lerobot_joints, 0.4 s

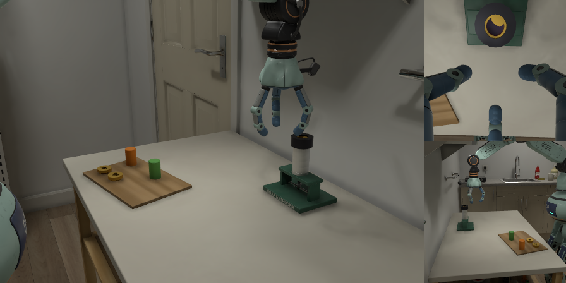R joints 1 50 68 0 57 120, 632 -11 185, 1 0 -100, -51 -86 0, 64, tips 0 -40 146, 35 20 146, -34 20 146. Torso joints 319. Base. Camera 64 -688 454, 48 81 -33, 86 -51 -1
{"j1.pos": 1.0, "j2.pos": 50.5, "j3.pos": 68.3, "j4.pos": 0.1, "j5.pos": 56.6, "j6.pos": 119.8, "grip.pos": 45, "thumb_x.pos": 0.0, "thumb_y.pos": -40.0, "thumb_z.pos": 146.4, "index_x.pos": 34.8, "index_y.pos": 19.8, "index_z.pos": 146.4, "middle_x.pos": -34.3, "middle_y.pos": 19.9, "middle_z.pos": 146.4, "t1.pos": 318.7, "forward.pos": 0.0, "left.pos": 0.0, "turn_left.pos": 0.0}

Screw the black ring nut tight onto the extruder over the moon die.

{"j1.pos": 0.9, "j2.pos": 42.5, "j3.pos": 84.4, "j4.pos": 0.1, "j5.pos": 48.8, "j6.pos": 119.9, "grip.pos": 45, "thumb_x.pos": 0.0, "thumb_y.pos": -40.7, "thumb_z.pos": 146.5, "index_x.pos": 35.3, "index_y.pos": 19.4, "index_z.pos": 146.3, "middle_x.pos": -34.6, "middle_y.pos": 19.9, "middle_z.pos": 146.4, "t1.pos": 318.7, "forward.pos": 0.0, "left.pos": 0.0, "turn_left.pos": 0.0}
